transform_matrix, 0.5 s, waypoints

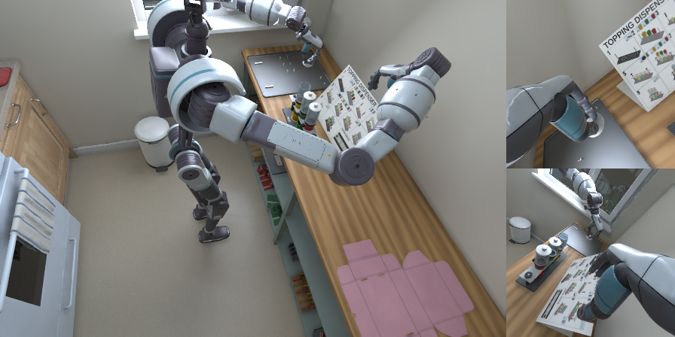R 716 -215 1242, 1 0 -100, 7 100 0, 84, tips 22 6 153, 30 110 155, 6 110 155. L 703 295 1053, 1 1 -100, -97 24 -1, 7, tips 22 -38 153, 30 -63 154, 6 -66 154. Base. Camera -142 -871 2012, 25 51 -83, 93 -35 7
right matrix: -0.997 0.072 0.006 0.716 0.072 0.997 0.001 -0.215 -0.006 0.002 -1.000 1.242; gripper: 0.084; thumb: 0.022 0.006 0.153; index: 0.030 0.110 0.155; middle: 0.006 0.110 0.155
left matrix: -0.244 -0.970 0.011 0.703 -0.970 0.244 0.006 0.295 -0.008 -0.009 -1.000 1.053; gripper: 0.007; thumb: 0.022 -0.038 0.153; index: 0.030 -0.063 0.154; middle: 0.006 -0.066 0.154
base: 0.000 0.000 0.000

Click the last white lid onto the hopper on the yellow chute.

right matrix: -0.997 0.072 0.006 0.717 0.072 0.997 0.001 -0.215 -0.006 0.001 -1.000 1.241
left matrix: -0.567 -0.824 0.003 0.601 -0.824 0.567 -0.005 0.146 0.003 -0.006 -1.000 1.130; gripper: 0.000; thumb: 0.022 -0.046 0.151; index: 0.030 -0.058 0.152; middle: 0.006 -0.061 0.152
